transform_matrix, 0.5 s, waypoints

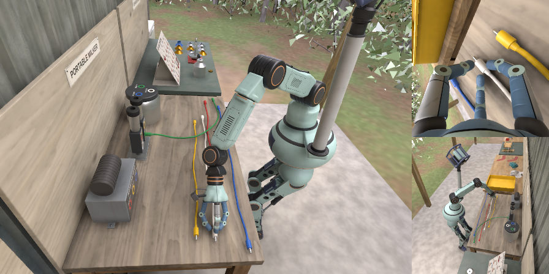R 283 607 847, -19 67 -72, 20 -69 -70, 27, tips 0 -21 147, 19 11 146, -18 11 147. Base. Camera 291 1057 1607, 10 -77 -63, -98 -20 8
matrix: 0.961 0.200 -0.190 0.283 0.276 -0.687 0.673 0.607 0.004 -0.699 -0.715 0.847; gripper: 0.027; thumb: 0.000 -0.021 0.147; index: 0.019 0.011 0.146; middle: -0.018 0.011 0.147
base: 0.000 0.000 0.000

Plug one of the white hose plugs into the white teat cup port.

matrix: 0.963 0.200 -0.183 0.282 0.271 -0.688 0.673 0.613 0.009 -0.697 -0.717 0.836; gripper: 0.025; thumb: 0.000 -0.019 0.147; index: 0.017 0.010 0.147; middle: -0.017 0.010 0.147
